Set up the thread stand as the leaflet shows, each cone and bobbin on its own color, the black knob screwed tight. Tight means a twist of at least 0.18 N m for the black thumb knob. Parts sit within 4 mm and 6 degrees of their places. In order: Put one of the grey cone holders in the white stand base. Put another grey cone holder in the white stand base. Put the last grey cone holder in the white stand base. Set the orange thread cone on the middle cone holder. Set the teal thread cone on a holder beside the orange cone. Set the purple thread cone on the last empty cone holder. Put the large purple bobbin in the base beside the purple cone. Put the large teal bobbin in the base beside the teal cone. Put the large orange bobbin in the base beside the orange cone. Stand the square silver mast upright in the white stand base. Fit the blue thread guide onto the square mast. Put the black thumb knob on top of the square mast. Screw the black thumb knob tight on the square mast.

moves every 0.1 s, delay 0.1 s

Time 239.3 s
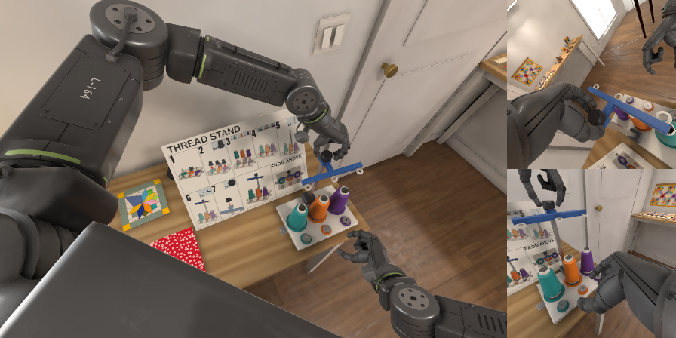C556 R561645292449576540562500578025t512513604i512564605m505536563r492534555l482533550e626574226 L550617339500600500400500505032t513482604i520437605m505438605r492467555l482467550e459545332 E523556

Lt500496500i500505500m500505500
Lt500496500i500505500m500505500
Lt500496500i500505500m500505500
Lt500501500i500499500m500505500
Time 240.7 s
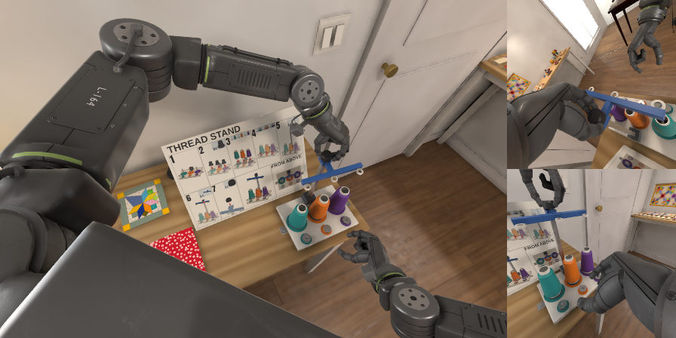C556 R561645291449576540562500578025t512513604i512564605m505536563r492534555l482533550e626574226 L550617340499600501405499531023t514478604i520441605m505443605r492466552l483467547e460552332 E523556

L499499498499549499500t499494498i500504499m500503499r500500499
L499499498499535499500t500499500i500501500m500501500r500500501l500500501
L499499498t500501500i500499500m500499500
Lt500501500i500498500m500498500
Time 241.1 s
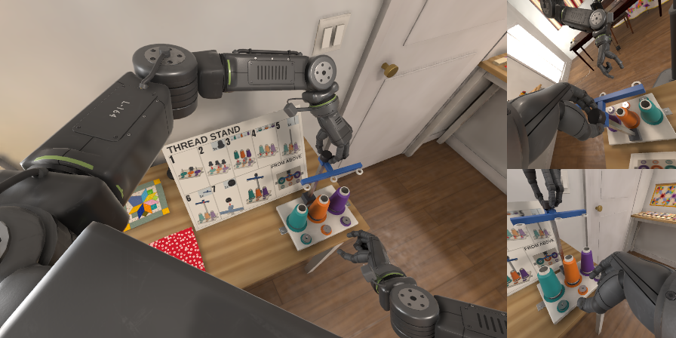C557 R561645291449576540562500578025t512513604i512564605m505536563r492534555l482533550e626574226 L550617339500600500432500573024t513479604i520441605m505443605r492467550l482467545e469559331 E523556

Lt500502500i500497500m500497500
Lt500503500i500497500m500497500
Li500498500m500497500
Lt500503500m500497500r500500501l500500501
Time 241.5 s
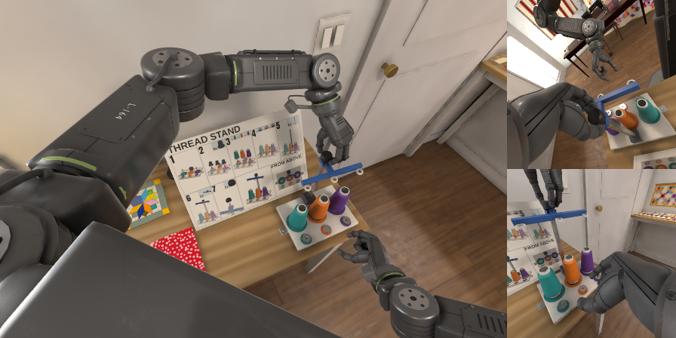C556 R561645291449576540562500578025t512513604i512564605m505536563r492534555l482533550e626574226 L550617339500600500438500578030t514482605i520438605m505440605r492467551l482467546e471559330 E523556

Lt499502500r500500502
Ll500500502
Li500499500r500500502l500500502
Lr500500502
Ll500500501
Ll500500501
Lr500500501
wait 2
L499499500501477500500t500503500i500497500m500497500e482492504
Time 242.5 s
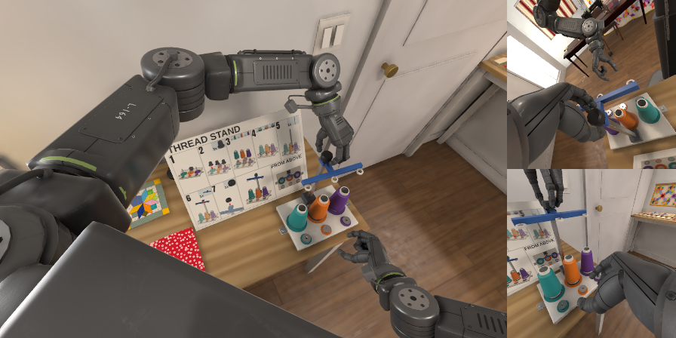C557 R561645291449576540562500578025t512513604i512564605m505536563r492534555l482533550e626574226 L550617339500600500437500578034t513484605i520437605m505437605r492467555l482467549e471559330 E523556

L499500500501455500500
L498499500501435500500t500503500m500497500e457468507
Re500498502 L498499498500429499500e470451504
L498497497500433498500
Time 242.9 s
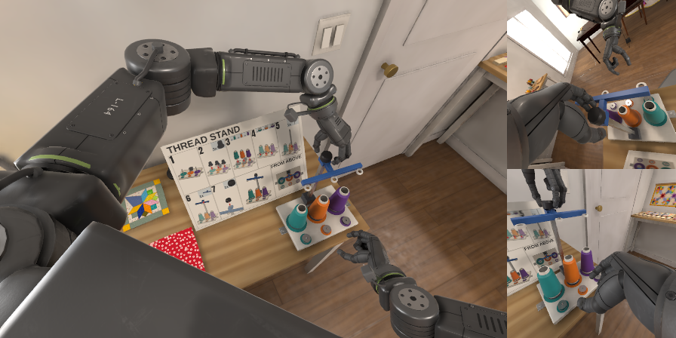C557 R561645291449576540562500578025t512513604i512564605m505536563r492534555l482533550e625575226 L550618340498600502415497553039t513487605i520434605m505434605r492467555l482467550e464556332 E523556

L499498496499441497500e504440496
L499498495499448497500e506463496
L499499496498446498500e501496499
L499498497499437498500t500499500i500501500e502518502
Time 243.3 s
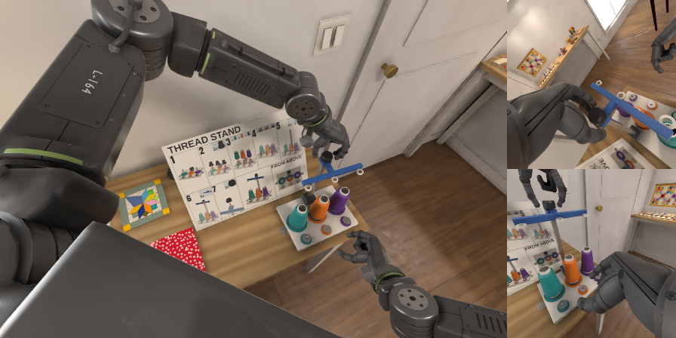C556 R561645292449576540562500578025t512513604i512564605m505536563r492534555l482533550e626574226 L550617339498600501401498483041t513487605i520434605m505434605r492467555l482467550e462538332 E523556

L500497501501428498500t500498500m500501500
L501496503503423497500t500493499i499503500m500503499r500499499e529522499
L501496502503435497500t500497500i500503500m500503500r500499500e533516497
L501497500503456498500t500497500i500502500m500501500e525509497
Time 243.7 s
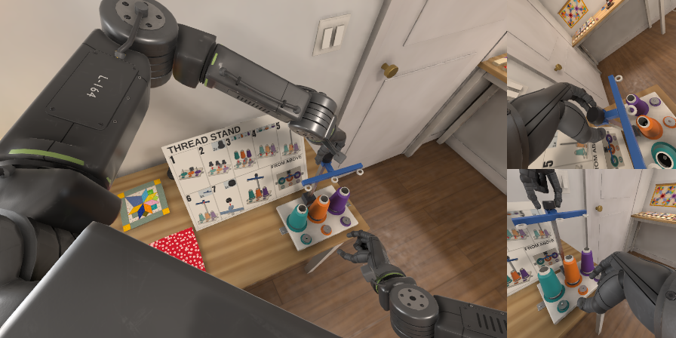C557 R561646291449576540562500578025t512513604i512564605m505536563r492534555l482533550e626575226 L550618339498600498436497423035t513484604i520436605m505435605r492466555l482467550e467545332 E523556

Lt500494500i500503500m500503500r500500499l501500499
Lt500499500i500501500m500501500r500501500l501500500
Lt500495499i500503500m500503500r500500499
Lt500499500r500500501l500500501
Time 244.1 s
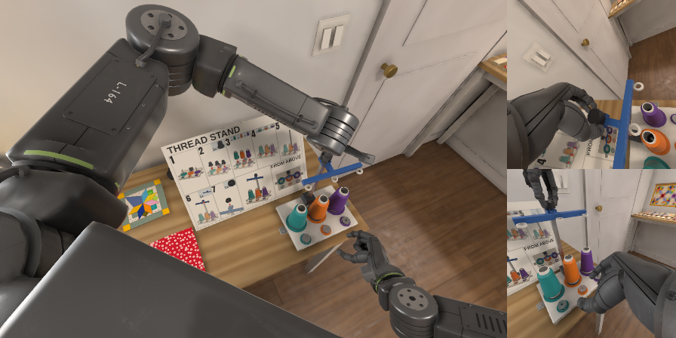C556 R561646292449576540562500578025t512513604i512564605m505536563r492534555l482533550e625575227 L550617339500600500460500409029t513480604i520438605m505438605r492466555l482467549e470546331 E523556

Lt500497500i500505500m500504500
Lt500500501i500505500m500504500
Lt500502500i499500500m500504500
Li500499500m500505500
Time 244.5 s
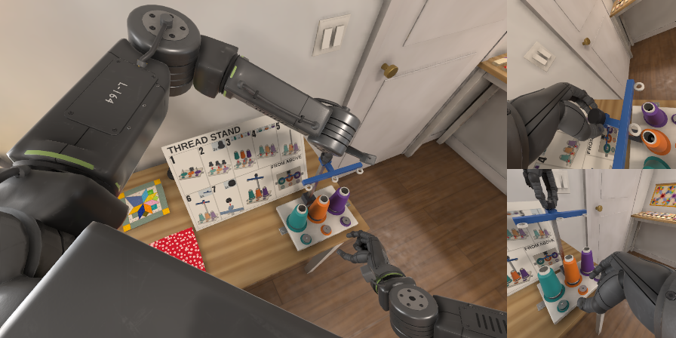C556 R561646292449576540562500578025t512513604i512564605m505536563r492534555l482533550e626575226 L550617339500600500460500408026t513480605i520441605m505441605r492466555l482467550e471546331 E523556

Lm500502500
Lt500493499i500504500
Lt501488498i500506499m500501499r500500497l500500498
Lt500492499i500504499m500500499
L499499500500514500500m500502499
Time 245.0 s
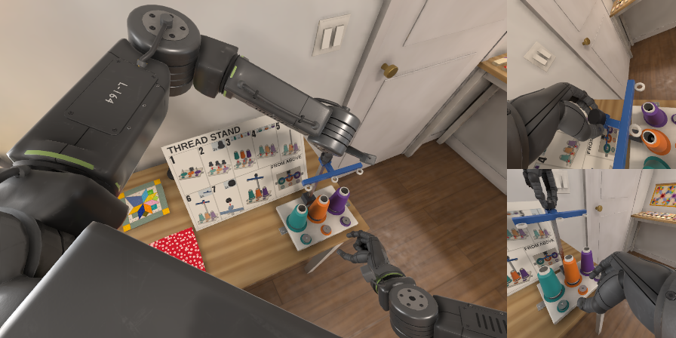C556 R561646292449576540562500578025t512513604i512564605m505536563r492534555l482533550e626575226 L550617339500600500460500408024t513479604i520442606m505442605r492466554l482467549e471546331 E523556

L499500500499537500500t500493499i499504499m500504499r500500498l500500498e476494503
L498500500499558500500t500492498i499505499r500500498
L497500499499571500500t500491498m500504499r500500498l501500498e470484502
L497500499500571499500t500490498i499506499r500500498l501499498e483475499
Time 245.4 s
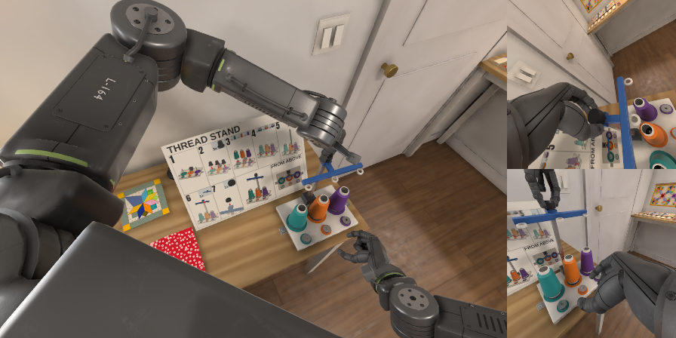C556 R561645292449576540562500578025t512513604i512564605m505536563r492534555l482533550e626574227 L550617339498600499424497435024t513479604i520442605m505443605r492466551l482467547e463543332 E523556

L498499500500564498500t500489498m500505499r499500498
L500498502501555497500t500488497m500505498r499500498l500500498
L502498503501552497500r500500498l500500498
L502499502500556498500i499507498r500499498
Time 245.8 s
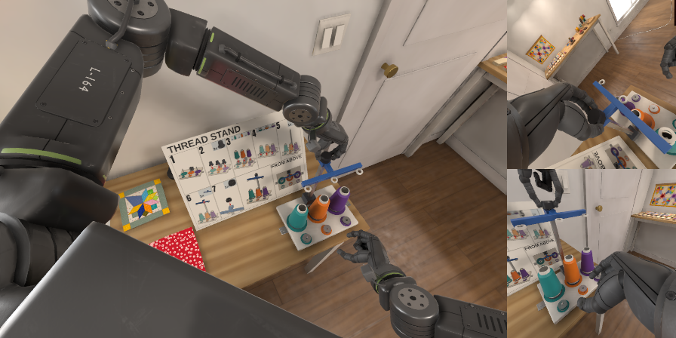C556 R561645292449576540562500578025t512513604i512564605m505536563r492534555l482533550e626574227 L550617339497600501400497493023t513479604i520442605m505443605r492466549l482466544e461540332 E523556

L500499501499563498500e508553501
L498499499498570498500
L499498497498571498500t500491498i500505499m500504499l500499500
L500498496497555497500t500497500i500502500m500501500l500499500
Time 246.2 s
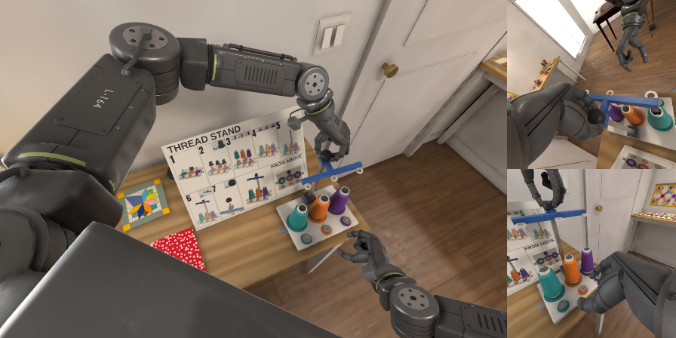C557 R561645291449576540562500578025t512513604i512564605m505536563r492534555l482533550e626574226 L550617340498600502412497548023t513479604i520442605m505443604r492465548l482466543e462552332 E523556

L500498496498534498500t500501500i500499500m500499500l500501500
Lt500501500m500499500l500501500
Lt500502500i500498500m500498500
L497499499500502500500t500502500i500497500m500497500
